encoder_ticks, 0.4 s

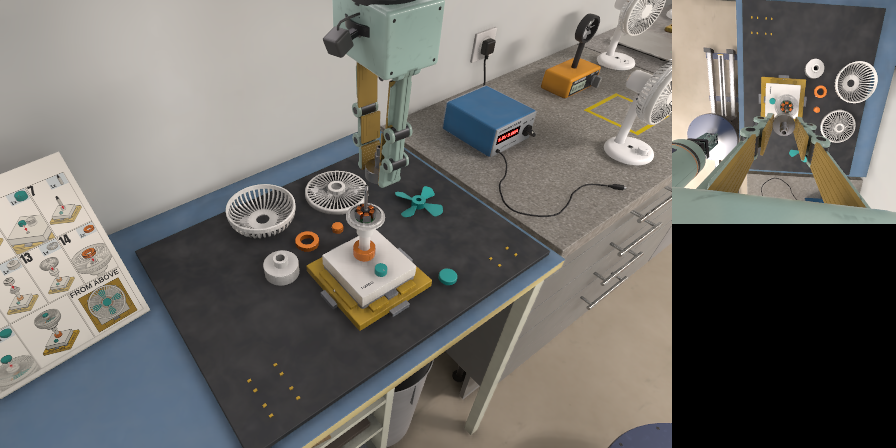R joints 57 32 87 0 62 127, 474 -677 264, -1 1 -100, -7 -100 -1, 41. Torso joints 53. Camera 850 -235 689, -40 -60 -69, -82 57 -2
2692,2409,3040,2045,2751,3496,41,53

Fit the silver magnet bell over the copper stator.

2682,2421,3024,2047,2747,3488,36,53
